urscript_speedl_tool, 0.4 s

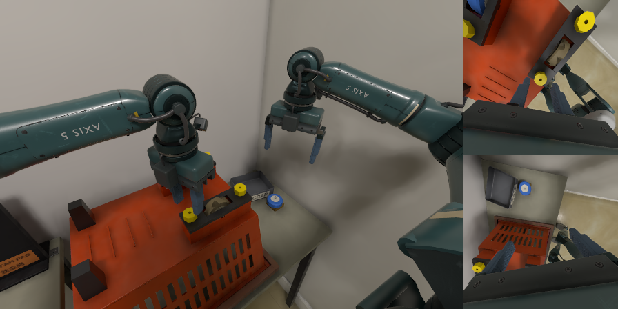R 149 295 444, 0 100 0, 84 0 -54, 110. L -87 310 282, 1 100 0, 84 -1 -54, 42. Base. Camera 659, 0 57 82, 100 0 0

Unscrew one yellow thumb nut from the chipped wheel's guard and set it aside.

speedl(in_tool([0.000, 0.000, 0.000, 0.00, 0.00, 0.00]), a=5) # right
rq_move(0) # right
speedl(in_tool([-0.001, -0.001, 0.066, 0.02, 0.00, 0.00]), a=5) # left
rq_move(158) # left
set_base([0.000, 0.000, 0.000])
